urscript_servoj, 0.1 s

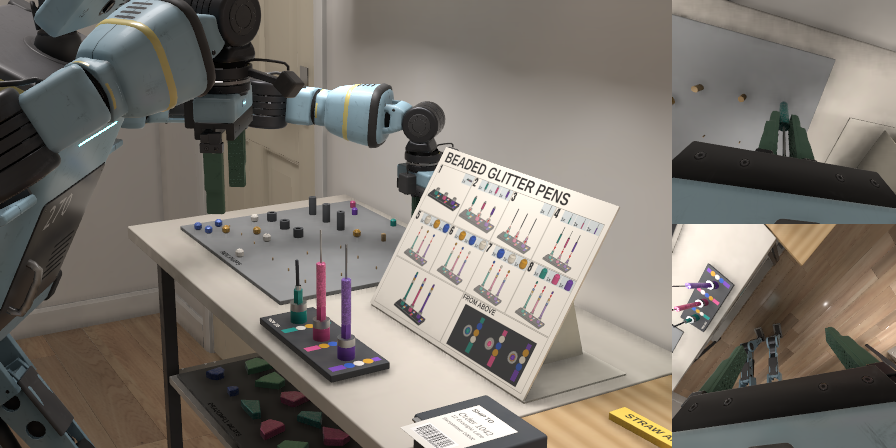R joints 142 57 -86 110 -67 109 -123, 424 -288 1133, 0 0 -100, 0 -100 0, 110. L joints 109 40 -87 52 87 -85 47, 643 406 873, 1 -1 -100, 58 -82 1, 14. Torso joints 409. Base. Camera 688 -1443 1454, -11 95 -30, 99 11 0
servoj([2.4824, 1.0011, -1.4972, 1.9275, -1.1691, 1.8955, -2.1393]) # right
rq_move(0) # right
servoj([1.9038, 0.6932, -1.5107, 0.9018, 1.5116, -1.4855, 0.8209]) # left
rq_move(222) # left
set_torso([0.409])
set_base([0.000, 0.000, 0.0000])

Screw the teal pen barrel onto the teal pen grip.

servoj([2.4827, 1.0019, -1.4969, 1.9286, -1.1686, 1.8955, -2.1388]) # right
servoj([1.9331, 0.7133, -1.4991, 0.9477, 1.5107, -1.5250, 0.8464]) # left
rq_move(230) # left
